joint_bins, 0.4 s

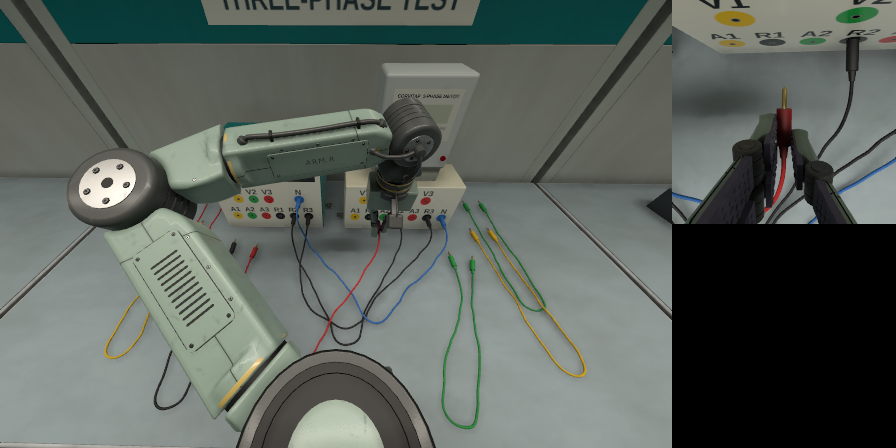R joints -52 109 68 128 -107 -92 -77, 598 -102 110, 20 0 -98, -5 -100 -1, 11. Torso joints 596. Base. Head 0 46. Camera 237 0 487, 70 0 -72, 0 -100 0

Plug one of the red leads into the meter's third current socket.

183 127 150 107 144 128 96 0 129 128 128 128 128 128
